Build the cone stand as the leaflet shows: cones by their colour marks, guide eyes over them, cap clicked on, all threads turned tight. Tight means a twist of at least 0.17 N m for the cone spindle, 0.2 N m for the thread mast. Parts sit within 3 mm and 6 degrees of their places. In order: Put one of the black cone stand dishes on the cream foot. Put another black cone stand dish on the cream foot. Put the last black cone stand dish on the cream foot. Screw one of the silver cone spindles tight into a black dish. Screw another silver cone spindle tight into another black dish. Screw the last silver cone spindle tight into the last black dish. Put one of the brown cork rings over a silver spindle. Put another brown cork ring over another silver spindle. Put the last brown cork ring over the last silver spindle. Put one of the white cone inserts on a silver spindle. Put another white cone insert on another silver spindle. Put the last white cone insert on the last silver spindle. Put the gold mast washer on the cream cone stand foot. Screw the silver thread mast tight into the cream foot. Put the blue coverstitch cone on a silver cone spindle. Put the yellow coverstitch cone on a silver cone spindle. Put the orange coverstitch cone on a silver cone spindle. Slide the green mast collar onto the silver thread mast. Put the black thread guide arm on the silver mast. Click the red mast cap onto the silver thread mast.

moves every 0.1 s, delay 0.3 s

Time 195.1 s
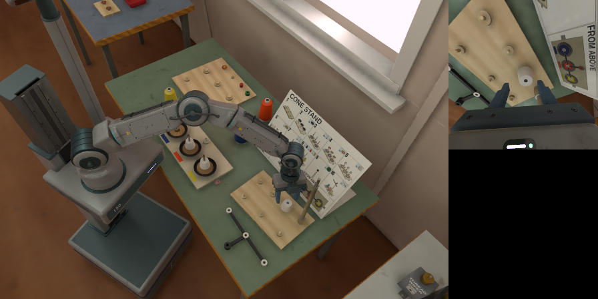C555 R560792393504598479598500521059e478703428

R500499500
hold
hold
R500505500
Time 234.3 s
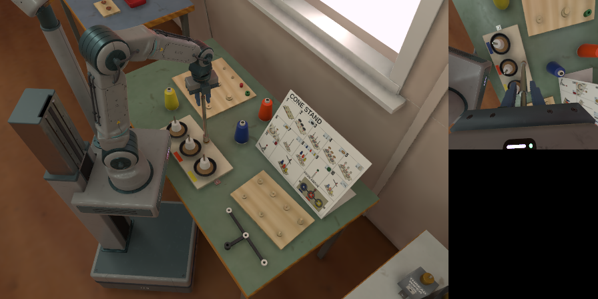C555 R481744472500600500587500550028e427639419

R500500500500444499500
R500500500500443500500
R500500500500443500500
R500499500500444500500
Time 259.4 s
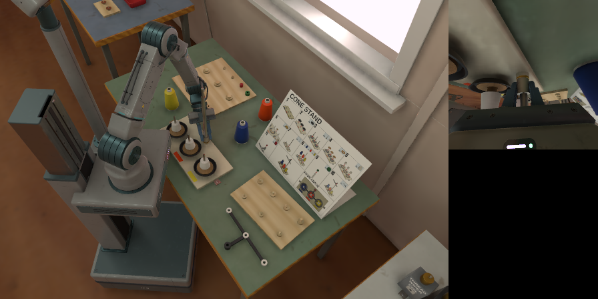C555 R482801470519573434596500527024e448677481

hold
hold
hold
R501500500500501500511
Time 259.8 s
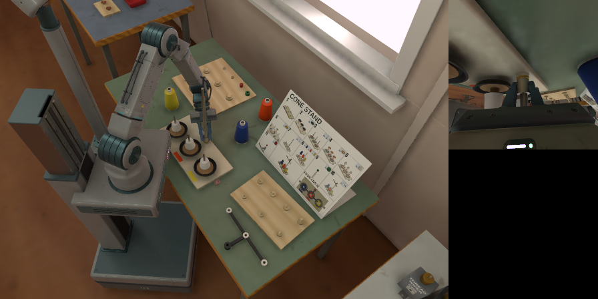C555 R481801470512573433598500517024e448679482

hold
hold
hold
R499497503
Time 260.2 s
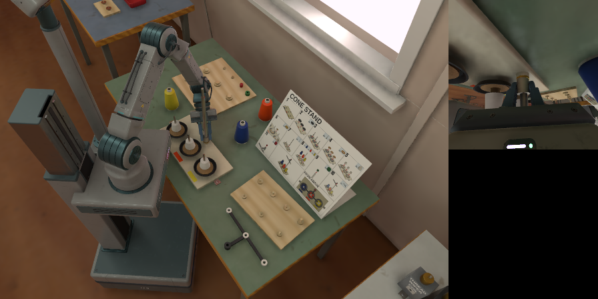C555 R482801470511573433599500516035e448679482

R498493509
R497488515501500500500
R497483518
R503479519505498501500
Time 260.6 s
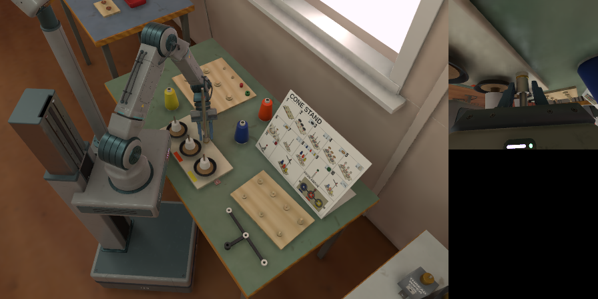C555 R481800471511573433599500516035e448679482

R511476518510496502500
R522477517514494502500
R530481519516493503500
R536484520516493504540
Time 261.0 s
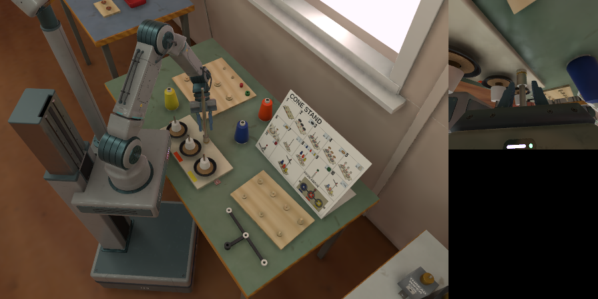C555 R482793479511577437598500518035e445675480

R539484515516493504540
R540482507517492505530
R539482499517492505500
R538482492517493505500
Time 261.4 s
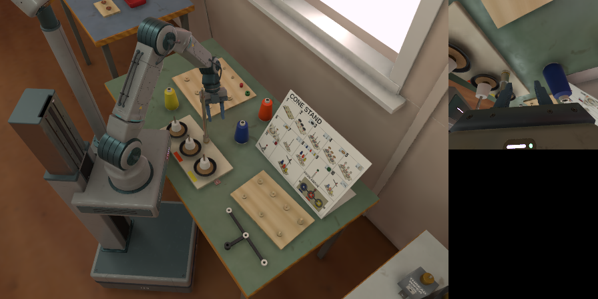C555 R495785487512589456596500527061e449667469

R534483486516493506500
R530487482515493506500
R524495481513494506500
R517502485510495505500
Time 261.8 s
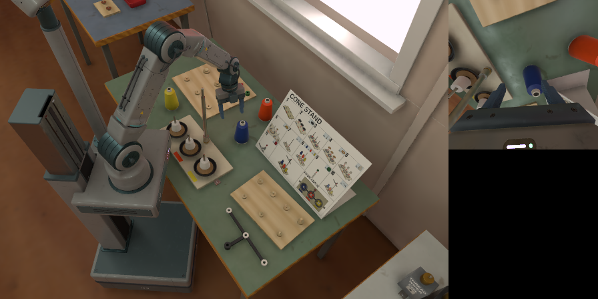C555 R512777485507598483592500539076e459660451

R509508492507497503500
R503509498505498502500
hold
hold
